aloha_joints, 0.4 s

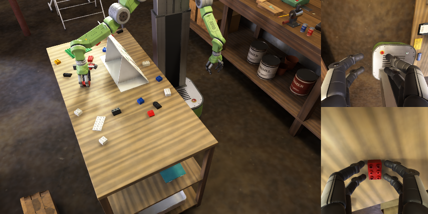R joints 72 37 8 31 155 86 98, 244 -722 820, 1 -6 -100, 96 -27 3, 44, tips 18 -30 147, 18 30 146, -18 29 146, -18 -29 146. L joints 3 -31 24 65 161 68 -112, 249 206 650, 0 0 -100, 0 -100 0, 49, tips 18 33 146, 18 -33 146, -18 -33 146, -18 33 146. Torso joints 822. Base. Camera 1536 -675 1865, -65 22 -73, 34 94 -2
[0.055, -0.539, 0.416, 1.138, 2.815, 1.193, -1.954, 0.39, 0.018, 0.033, 0.146, 0.018, -0.033, 0.146, -0.018, -0.033, 0.146, -0.018, 0.033, 0.146, 1.265, 0.645, 0.146, 0.532, 2.697, 1.501, 1.715, 0.35, 0.018, -0.030, 0.147, 0.018, 0.030, 0.146, -0.018, 0.029, 0.146, -0.018, -0.029, 0.146, 0.822, 0.000, 0.000, 0.000]

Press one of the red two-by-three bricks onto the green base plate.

[0.054, -0.539, 0.416, 1.138, 2.815, 1.193, -1.953, 0.39, 0.018, 0.033, 0.146, 0.018, -0.033, 0.146, -0.018, -0.033, 0.146, -0.018, 0.033, 0.146, 1.265, 0.661, 0.134, 0.520, 2.700, 1.492, 1.712, 0.10, 0.018, -0.015, 0.147, 0.018, 0.017, 0.146, -0.018, 0.015, 0.146, -0.018, -0.015, 0.146, 0.822, 0.000, 0.000, 0.001]
